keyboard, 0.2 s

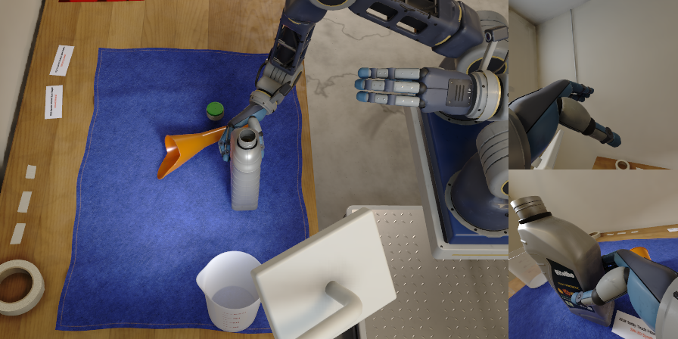R 36 1142 792, 11 42 -90, -99 0 -12, 59, tips 14 5 105, 17 80 107, 3 74 106, -11 75 102. L 196 619 557, -83 39 39, 55 64 54, 81, tips 13 11 103, 18 -88 105, 4 -90 105, -11 -90 102. Camera 1250, 4 83 55, 100 -5 0

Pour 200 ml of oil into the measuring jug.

R> x20 thumb 4 34 -19 index -1 -23 -2 middle 1 -12 -3
